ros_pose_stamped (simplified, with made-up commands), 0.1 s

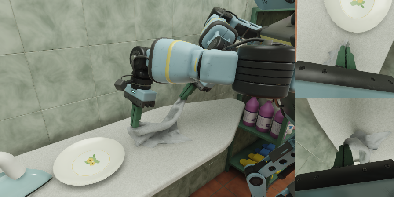R 501 107 1007, 54 -9 -84, -55 72 -43, 2. L 654 275 973, 17 17 -97, 71 -70 0, 2. Camera 504 785 1287, 18 -90 -40, -98 -19 -3
right_pose: {position: {x: 0.5005, y: 0.1073, z: 1.0068}, orientation: {x: -0.347, y: 0.893, z: -0.147, w: 0.245}}
right_gripper: {position: 0.0016}
left_pose: {position: {x: 0.6543, y: 0.2748, z: 0.9726}, orientation: {x: -0.917, y: -0.382, z: -0.110, w: 0.046}}
left_gripper: {position: 0.0017}

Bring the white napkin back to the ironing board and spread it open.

right_pose: {position: {x: 0.5002, y: 0.1074, z: 1.0071}, orientation: {x: -0.347, y: 0.893, z: -0.147, w: 0.245}}
right_gripper: {position: 0.0000}
left_pose: {position: {x: 0.6508, y: 0.2580, z: 0.9427}, orientation: {x: -0.918, y: -0.383, z: -0.094, w: 0.038}}
left_gripper: {position: 0.0014}
